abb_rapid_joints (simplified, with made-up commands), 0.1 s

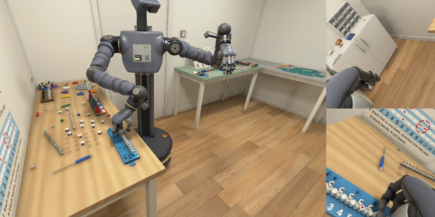R joints 68 6 -84 66 33 -102 119, 626 -73 49, 6 -1 -100, 48 -88 4, 0, tips 18 36 106, 20 54 108, 6 45 65, -10 41 58, -22 41 52. L joints -9 70 49 121 79 -98 16, 389 459 320, 0 0 -100, -100 0 0, 96, tips 15 12 123, 21 -106 124, 4 -106 125, -13 -107 122, -28 -104 102. Torso joints 660. Base. Camera 1261 83 530, -88 6 -47, 5 100 3
T_ROB_R: MoveAbsJ [67.6,6.5,-83.5,65.7,32.9,-101.8,119.2], v10, fine, tool0;
T_ROB_R: g_MoveTo 0.0;
T_ROB_R: Set_thumb [17.7,35.9,105.8];
T_ROB_R: Set_index [19.5,53.6,107.7];
T_ROB_R: Set_middle [6.4,44.7,64.7];
T_ROB_R: Set_ring [-9.6,41.5,57.8];
T_ROB_R: Set_little [-21.7,40.9,52.2];
T_ROB_L: MoveAbsJ [-8.9,70.3,48.7,121.5,79.0,-98.0,16.1], v10, fine, tool0;
T_ROB_L: g_MoveTo 96.0;
T_ROB_L: Set_thumb [15.0,12.0,123.1];
T_ROB_L: Set_index [21.1,-105.7,124.2];
T_ROB_L: Set_middle [4.0,-106.2,125.3];
T_ROB_L: Set_ring [-12.5,-106.9,121.5];
T_ROB_L: Set_little [-28.1,-104.4,102.2];
Set_torso [660.4];
Set_base [0.0,0.0,0.0];

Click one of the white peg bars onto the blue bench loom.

T_ROB_R: MoveAbsJ [67.4,6.1,-83.5,65.1,32.8,-101.7,119.4], v30, fine, tool0;
T_ROB_R: Set_thumb [18.4,39.4,104.2];
T_ROB_R: Set_index [20.0,50.4,105.9];
T_ROB_R: Set_middle [6.5,44.8,64.7];
T_ROB_R: Set_ring [-9.7,40.9,58.2];
T_ROB_R: Set_little [-21.1,40.1,52.9];
